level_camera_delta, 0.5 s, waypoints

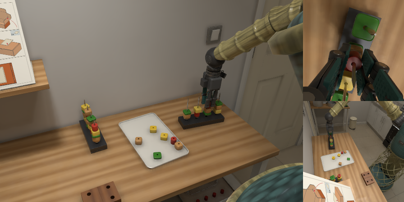R 277 703 1055, 0 100 0, 30 1 -95, 22. Base. Camera 814, 0 55 83, 100 -1 0

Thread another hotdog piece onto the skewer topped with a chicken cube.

R500502500500501500499 B500500500
